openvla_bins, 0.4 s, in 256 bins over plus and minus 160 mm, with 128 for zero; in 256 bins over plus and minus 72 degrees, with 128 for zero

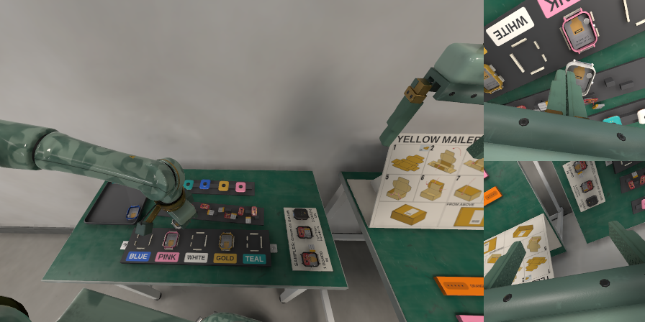R 282 -28 275, 0 68 74, -98 -16 15, 110. L -169 177 540, -1 68 73, -76 -48 43, 0. Base. Camera 584, 0 -68 -74

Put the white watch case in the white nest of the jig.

128 128 128 128 128 128 255 166 154 122 128 91 88 0 128 128 128
